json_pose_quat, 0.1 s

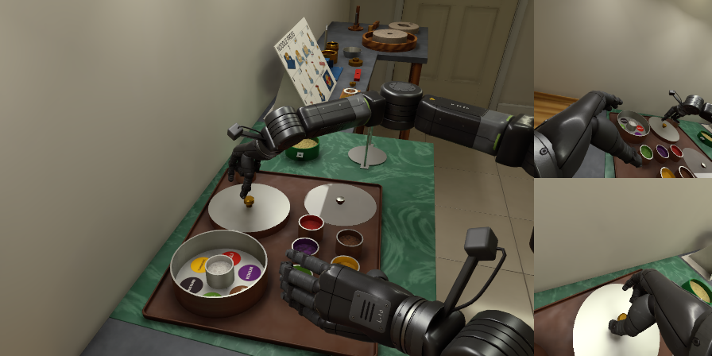R 683 -330 89, 27 15 -95, 46 -89 -1, 42, tips 15 8 124, 15 86 126, 6 43 74, -10 40 65, -21 39 59. L 501 121 260, 13 -86 -50, -97 0 -24, 96, tips 15 12 123, 21 -106 124, 4 -106 125, -13 -107 122, -28 -104 102. Camera 565 547 676, 4 -84 -54, -100 -5 -1
{"right": {"position": [0.683, -0.330, 0.089], "rotation": [0.041, -0.959, -0.235, -0.151], "gripper": 0.042, "thumb": [0.015, 0.008, 0.124], "index": [0.015, 0.086, 0.126], "middle": [0.006, 0.043, 0.074], "ring": [-0.010, 0.040, 0.065], "little": [-0.021, 0.039, 0.059]}, "left": {"position": [0.501, 0.121, 0.260], "rotation": [0.269, 0.569, -0.653, 0.420], "gripper": 0.096, "thumb": [0.015, 0.012, 0.123], "index": [0.021, -0.106, 0.124], "middle": [0.004, -0.106, 0.125], "ring": [-0.013, -0.107, 0.122], "little": [-0.028, -0.104, 0.102]}}

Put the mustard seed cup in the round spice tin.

{"right": {"position": [0.679, -0.389, 0.088], "rotation": [0.037, -0.960, -0.229, -0.154], "index": [0.015, 0.087, 0.126], "middle": [0.006, 0.044, 0.074], "ring": [-0.010, 0.041, 0.065]}, "left": {"position": [0.500, 0.121, 0.260], "rotation": [0.268, 0.569, -0.654, 0.421]}}
